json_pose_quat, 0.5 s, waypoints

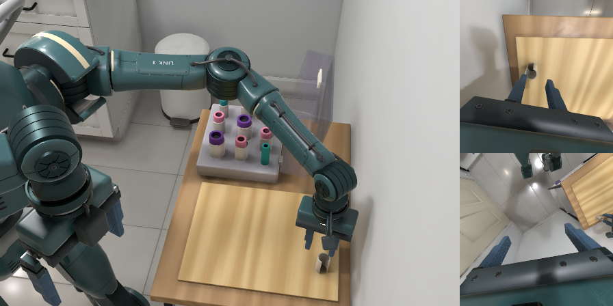R 404 -103 442, 0 0 -100, 0 100 0, 110. L 583 319 81, -1 0 -100, -98 -18 1, 39. Base. Camera 765 -342 1040, -36 59 -72, 86 52 0
{"right": {"position": [0.404, -0.103, 0.442], "rotation": [0.001, 0.001, 1.000, 0.000], "gripper": 0.110}, "left": {"position": [0.583, 0.319, 0.081], "rotation": [0.004, 0.768, -0.640, -0.005], "gripper": 0.039}, "base": [0.000, 0.000, 0.000]}

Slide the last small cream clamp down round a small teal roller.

{"left": {"position": [0.595, 0.315, 0.072], "rotation": [0.000, 0.769, -0.639, -0.001]}}
